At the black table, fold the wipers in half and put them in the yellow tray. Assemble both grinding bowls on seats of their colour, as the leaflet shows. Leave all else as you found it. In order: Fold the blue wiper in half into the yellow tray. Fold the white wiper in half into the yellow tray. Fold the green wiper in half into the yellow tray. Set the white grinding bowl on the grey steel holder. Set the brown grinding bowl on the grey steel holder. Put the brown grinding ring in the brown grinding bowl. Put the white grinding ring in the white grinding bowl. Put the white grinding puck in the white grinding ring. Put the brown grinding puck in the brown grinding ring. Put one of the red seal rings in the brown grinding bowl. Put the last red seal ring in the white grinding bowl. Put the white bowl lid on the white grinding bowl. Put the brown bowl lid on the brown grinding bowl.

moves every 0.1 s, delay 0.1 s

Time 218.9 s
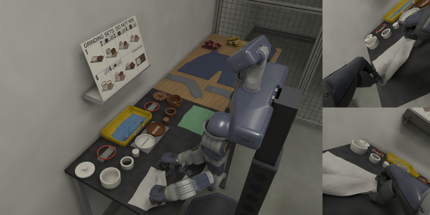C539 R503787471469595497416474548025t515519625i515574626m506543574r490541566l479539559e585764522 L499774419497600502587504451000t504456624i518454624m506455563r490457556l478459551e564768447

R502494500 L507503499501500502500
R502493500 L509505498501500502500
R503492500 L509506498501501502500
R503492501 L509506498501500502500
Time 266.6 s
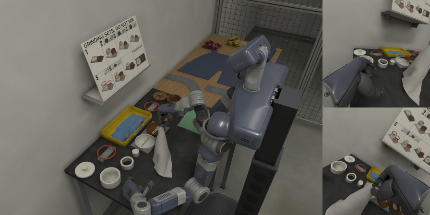C539 R501726496474597497412478542000t515531624i518545624m507544567r490542560l479541554e559749521 L475770440530564571586515451040t515491624i515416625m507456574r490460566l479461559e542766429

hold
hold
hold
hold
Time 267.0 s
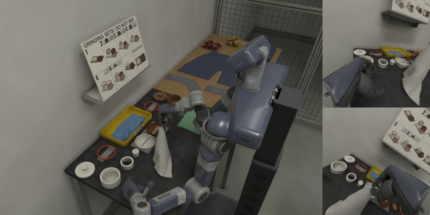C539 R501726496474597497412478542000t515531624i518545624m507544567r490542560l479541554e559749521 L475770440530564571586515451040t515491624i515416625m507456574r490460566l479461559e542766429

hold
hold
hold
hold
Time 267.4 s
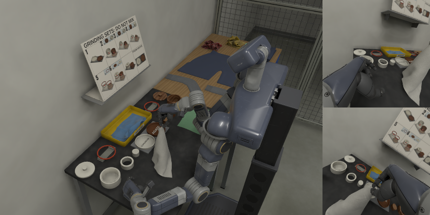C539 R501726496474597497412478542000t515531624i518546624m507544567r490542560l479541554e559749521 L475770440530564571586515451040t515491624i515416625m507456574r490460566l479461559e542766429

hold
hold
hold
hold
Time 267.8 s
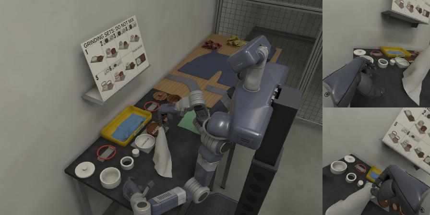C539 R501726496474597497412478542000t515531624i518545624m507544567r490542560l479541554e559749521 L475770440530564571586515451040t515491624i515416625m507456574r490460566l479461559e542766429

hold
hold
hold
hold
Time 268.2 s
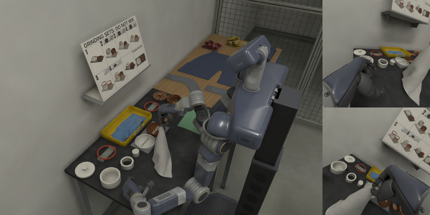C539 R501726496474597497412478542000t515531624i518546624m507544567r490542560l479541554e559749521 L475770440530564571586515451040t515491624i515416625m507456574r490460566l479461559e542766429

hold
hold
hold
hold
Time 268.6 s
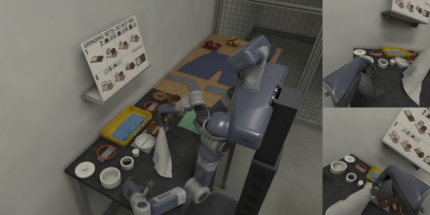C539 R501726496474597497412478542000t515531624i518546624m507544567r490542560l479541554e559749521 L475770440530564571586515451040t515491624i515416625m507456574r490460566l479461559e542766429

hold
hold
hold
hold
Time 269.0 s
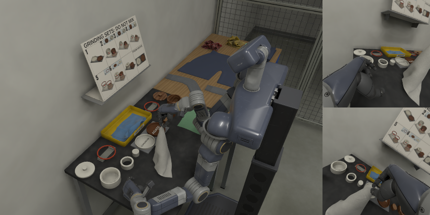C539 R501726496474597497412478542000t515531624i518546624m507544567r490542560l479541554e559749521 L475770440530564571586515451040t515491624i515416625m507456574r490460566l479461559e542766429

hold
hold
hold
hold
